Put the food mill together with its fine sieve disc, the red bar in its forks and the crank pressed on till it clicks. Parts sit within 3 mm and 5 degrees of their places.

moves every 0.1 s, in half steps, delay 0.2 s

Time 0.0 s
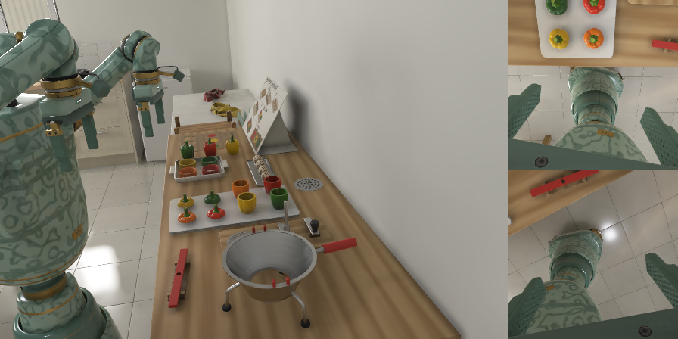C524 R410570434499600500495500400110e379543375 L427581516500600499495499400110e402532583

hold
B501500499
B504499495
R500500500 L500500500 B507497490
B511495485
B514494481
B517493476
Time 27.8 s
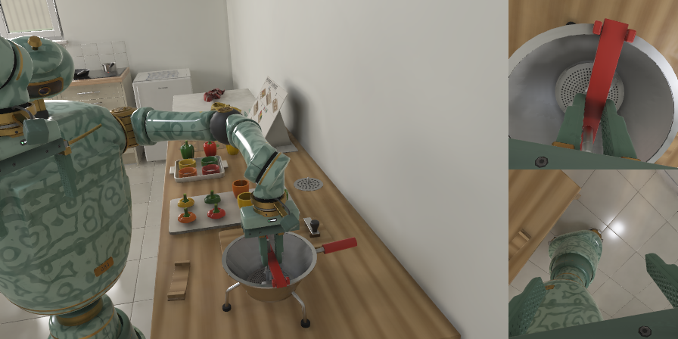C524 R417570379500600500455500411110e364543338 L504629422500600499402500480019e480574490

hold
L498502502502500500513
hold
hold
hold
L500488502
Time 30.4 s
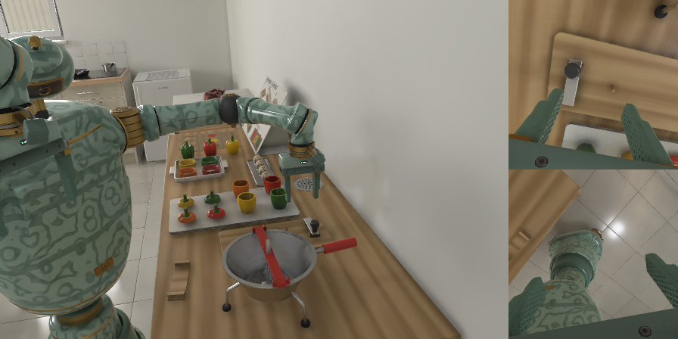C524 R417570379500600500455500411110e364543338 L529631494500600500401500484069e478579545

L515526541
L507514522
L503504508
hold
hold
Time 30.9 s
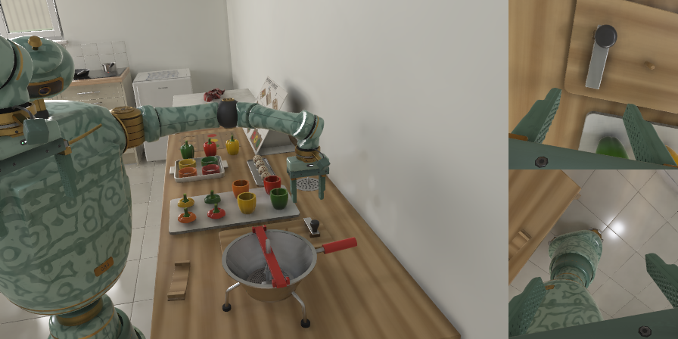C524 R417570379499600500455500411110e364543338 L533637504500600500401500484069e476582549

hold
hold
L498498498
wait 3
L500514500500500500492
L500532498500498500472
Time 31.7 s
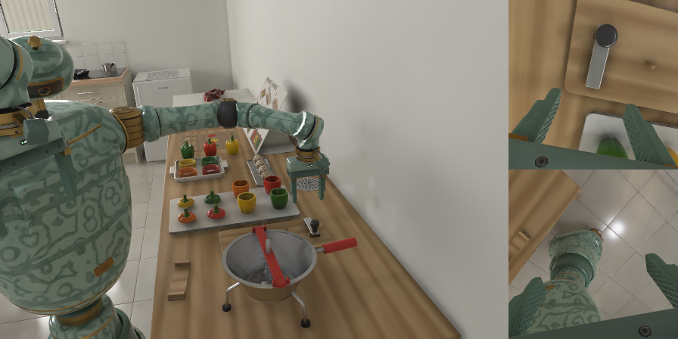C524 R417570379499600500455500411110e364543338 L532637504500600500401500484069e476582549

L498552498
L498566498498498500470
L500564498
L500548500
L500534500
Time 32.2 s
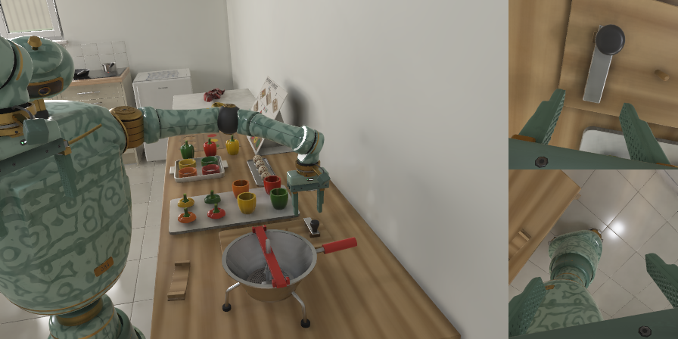C524 R417570379499600500455500411110e364543338 L532651503499600499401499483039e477588548

L498524500
L498512500
hold
hold
L500498500
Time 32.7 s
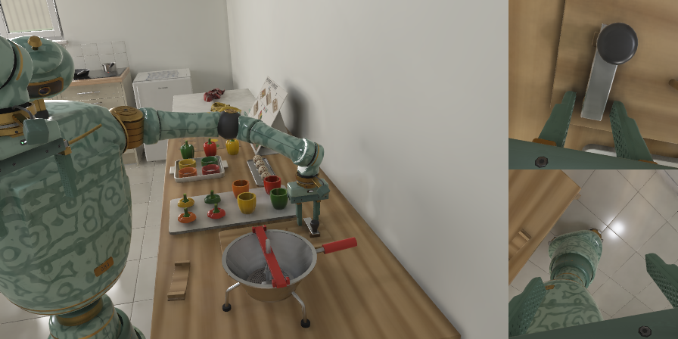C524 R417570379499600500455500411110e364543338 L532656503500600499401499483039e476590547

L500498500500500500461
hold
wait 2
L500496500
L500480500
L498456498500504500500e500476504
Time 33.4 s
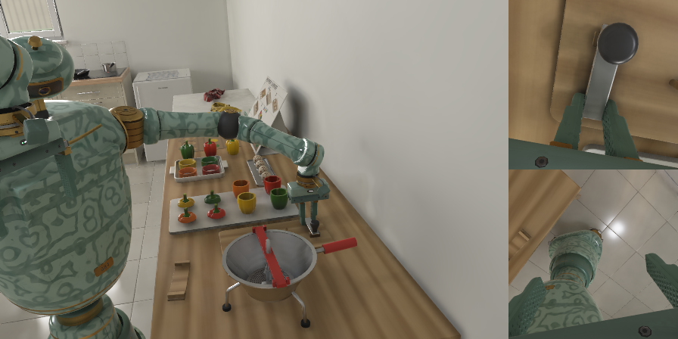C524 R417570379499600500455500411110e364543338 L532656503500600499401499483021e476590547

L493426488500522500500e500466504
L488404475500540500500e504462498
L481404455500550500500e509464487
L474412436500552500500
L467424422500552500500
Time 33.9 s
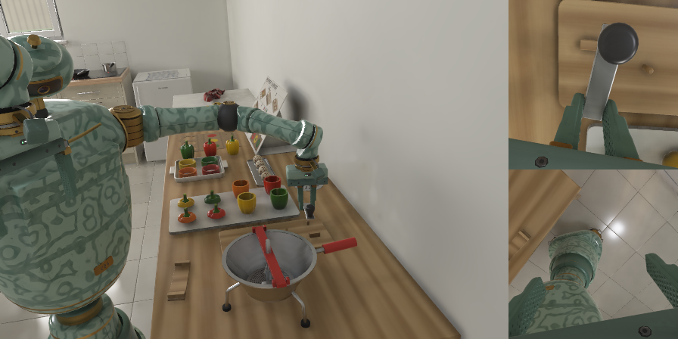C524 R417570379499600500455500411110e364543338 L530637498500600499400500507021e477582547

L464432414500552500500
L462442408500552500500
L462450404500550500500
L459456402500550500500
L459460402500550500500
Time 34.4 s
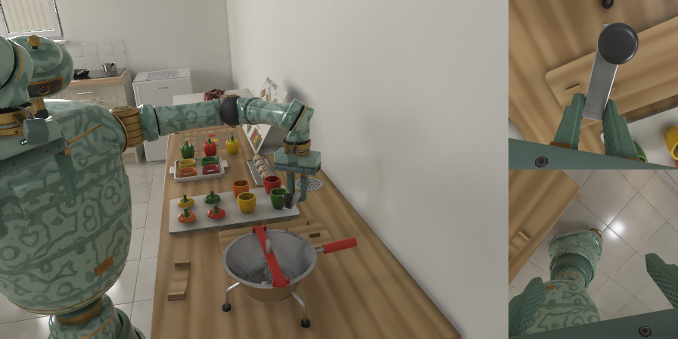C524 R417570379499600500455500411110e364543338 L520619472500600500417500556021e482575534

L457466401500552500500
L457470401500552500500
L457474399498550500500
L459478398498550500500
L459482402500548500500
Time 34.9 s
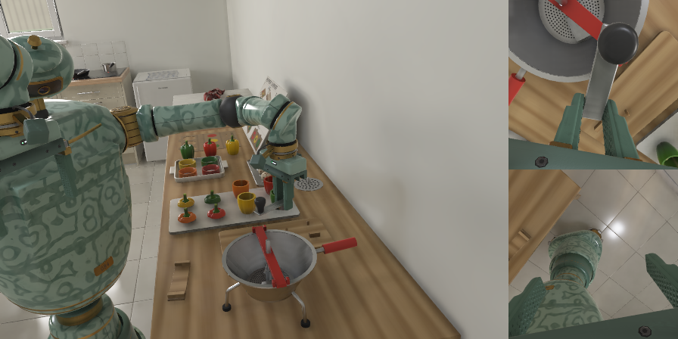C524 R417570379499600500455500411110e364543338 L511612448500600500448500586021e484571514

L462488412500542500500
L474492438498530500500
L483496461498520500500
L493498484
hold
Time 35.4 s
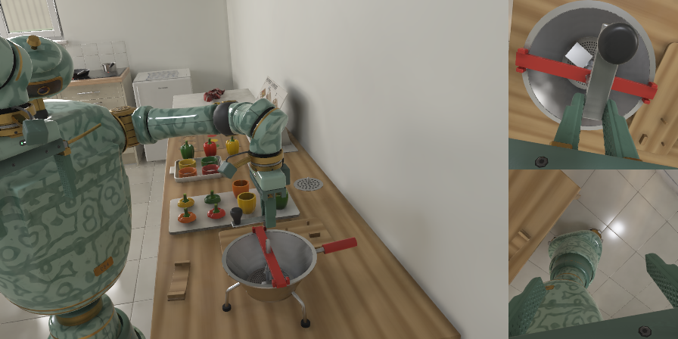C524 R417570379499600500455500411110e364543338 L503609428500600500479500598021e482571495

hold
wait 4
L498500502
hold
hold
hold
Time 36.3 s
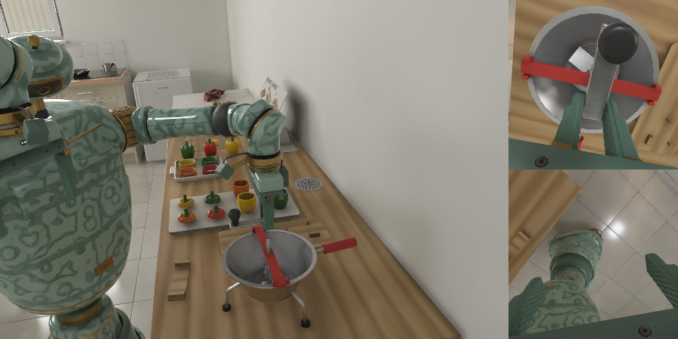C524 R417570379499600500455500411110e364543338 L502610428500600500480500598021e482571495

L498518502
L498538502500500502500
L500544502
L500536500
L498530500
L498524500
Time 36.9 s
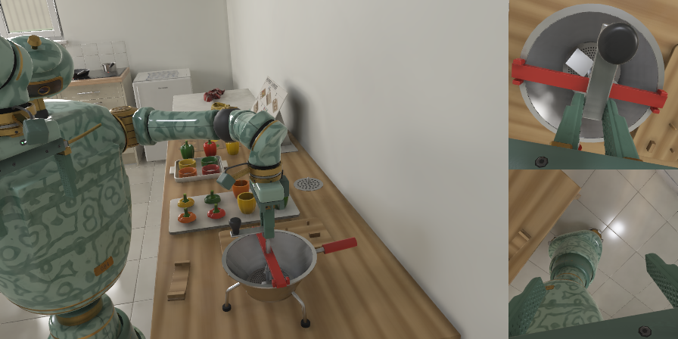C524 R417570379499600500455500411110e364543338 L503618428499600500480500598021e482577496

L498512502
hold
hold
hold
L500508500
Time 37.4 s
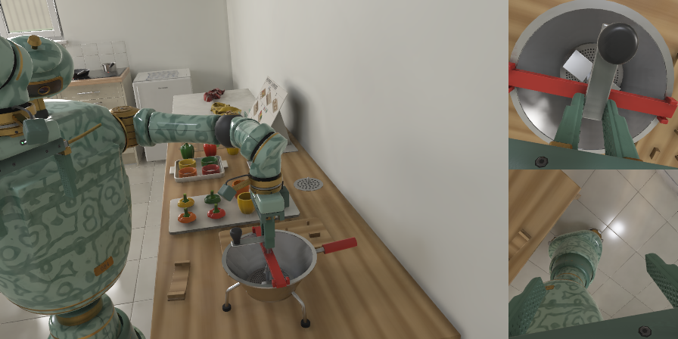C524 R417570379499600500455500411110e364543338 L502621428499600500480500598021e482579496

L500516500
L500522500
L500528500
hold
L500526502500500502500
L500516502
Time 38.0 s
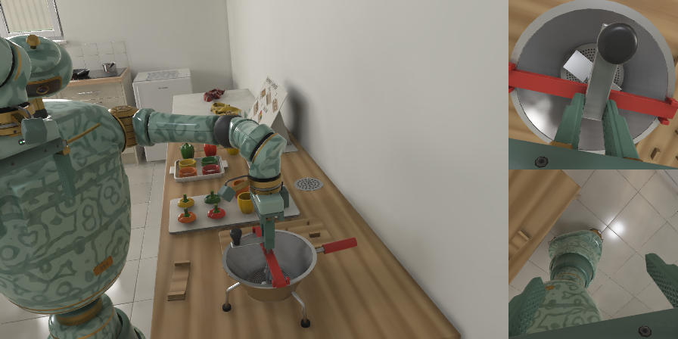C524 R416570379500600500455500411110e364543338 L502621428500600500480500598021e482579496

L500504502
L500492502
L498482502
hold
L498490500
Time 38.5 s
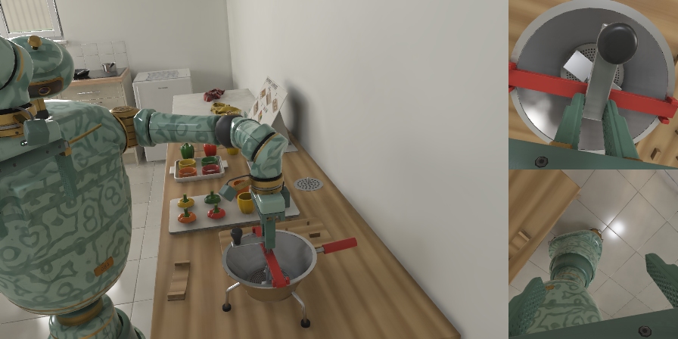C524 R417570379499600500455500411110e364543338 L503620428499600500480500598021e482578496

hold
hold
L498504498
L496510498500500502500
L498512498
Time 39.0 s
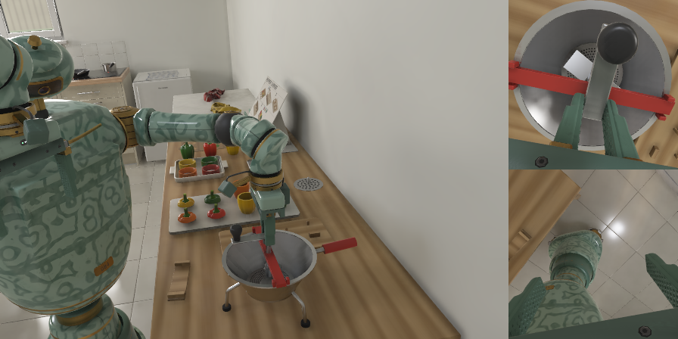C524 R417570379499600500455500411110e364543338 L503620428499600500480500598021e482578496

L498510498
hold
L498502500500500500515
hold
hold
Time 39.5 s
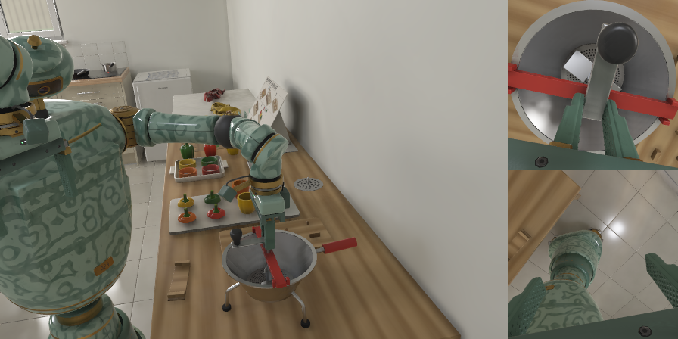C524 R417570379500600500455500411110e364543338 L502622428498600500480499598037e482579495

hold
L498496502
L498484502
L500466502500500500509
L502440504
L507418510500500498512
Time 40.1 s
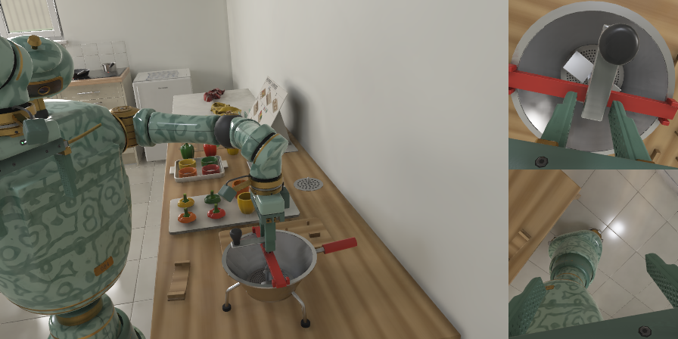C524 R417570379499600500455500411110e364543338 L502620428498600500480499598039e482577495

L515408521
L524410532500500498509
L526420534
L522434531500500498503
L516452523
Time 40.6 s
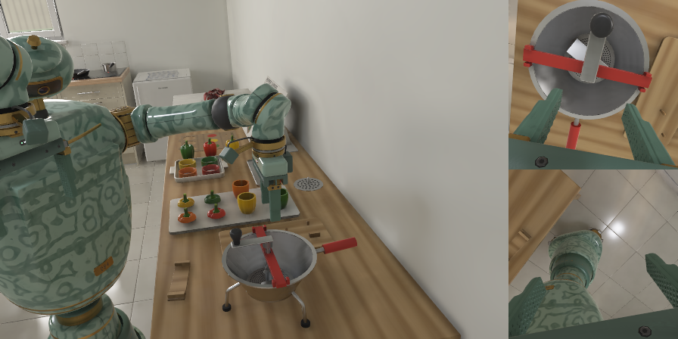C524 R417570379499600500455500411110e364543338 L506598433499600500480500598067e481563497

L509470513
L502486506
hold
hold
hold
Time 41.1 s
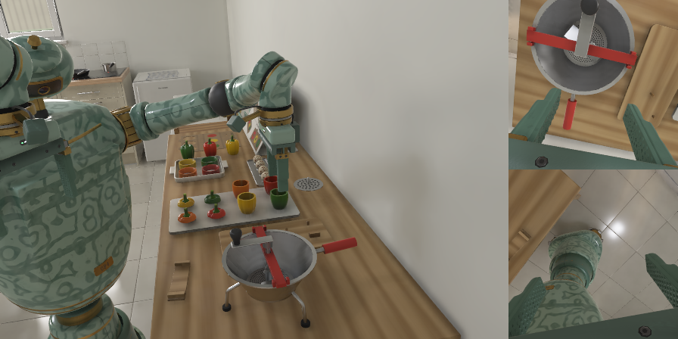C524 R417570379499600500455500411110e364543338 L509589437500600500480500598070e480558499

hold
hold
hold
hold
hold
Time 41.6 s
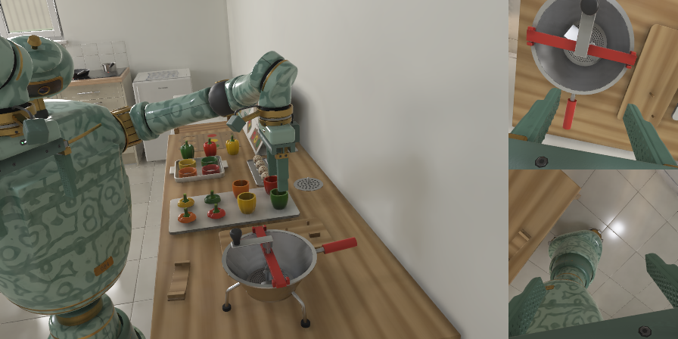C524 R417570379499600500455500411110e364543338 L509589437500600500480500598070e480558499

hold
hold
hold
hold
hold
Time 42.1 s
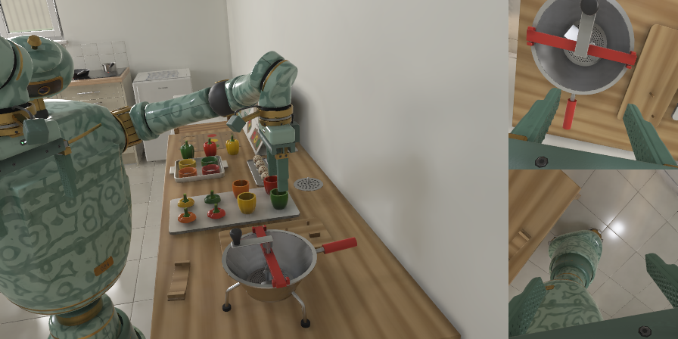C524 R417570379499600500455500411110e364543338 L509589437500600500480500598070e480558499

done
